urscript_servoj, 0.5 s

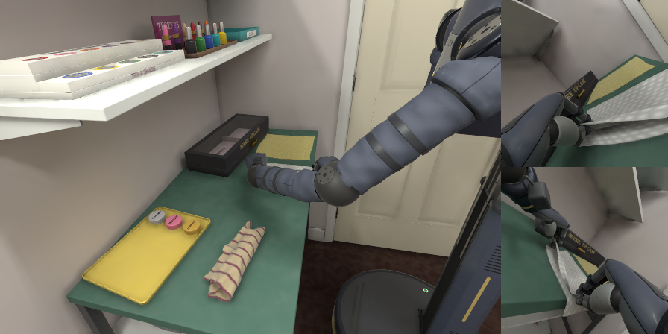R joints 0 8 -62 94 -68 -89 92, 408 -54 482, 51 -26 -82, 73 -37 57, 0, tips 15 40 126, 22 52 126, 5 52 126, -13 47 122, -27 49 109. L joints 40 15 -59 51 131 -31 -98, 610 -27 484, 25 -51 -82, -36 74 -57, 0, tips 16 -48 123, 25 -53 127, 3 -46 125, -13 -47 122, -27 -48 109. Torso joints 785. Base. Camera 230 784 1021, 40 -77 -50, -90 -44 -6
servoj([0.0073, 0.1355, -1.0894, 1.6489, -1.1813, -1.5459, 1.6042]) # right
rq_move(255) # right
set_thumb([0.015, 0.040, 0.126]) # right
set_index([0.022, 0.052, 0.126]) # right
set_middle([0.005, 0.052, 0.126]) # right
set_ring([-0.013, 0.047, 0.122]) # right
set_little([-0.027, 0.049, 0.109]) # right
servoj([0.6931, 0.2592, -1.0282, 0.8985, 2.2819, -0.5380, -1.7113]) # left
rq_move(255) # left
set_thumb([0.016, -0.048, 0.123]) # left
set_index([0.025, -0.053, 0.127]) # left
set_middle([0.003, -0.046, 0.125]) # left
set_ring([-0.013, -0.047, 0.122]) # left
set_little([-0.027, -0.048, 0.109]) # left
set_torso([0.785])
set_base([0.000, 0.000, 0.0000])

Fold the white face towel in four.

servoj([0.0088, 0.1309, -1.0840, 1.6472, -1.1702, -1.5421, 1.6017]) # right
set_thumb([0.018, 0.069, 0.113]) # right
set_index([0.020, 0.034, 0.118]) # right
set_middle([0.005, 0.044, 0.122]) # right
set_ring([-0.013, 0.048, 0.122]) # right
servoj([0.7132, 0.2612, -1.0666, 0.8874, 2.3131, -0.5274, -1.7142]) # left
set_thumb([0.018, -0.066, 0.114]) # left
set_index([0.020, -0.036, 0.120]) # left
set_middle([0.005, -0.040, 0.121]) # left
set_little([-0.028, -0.049, 0.109]) # left
set_base([0.000, 0.000, -0.0002])
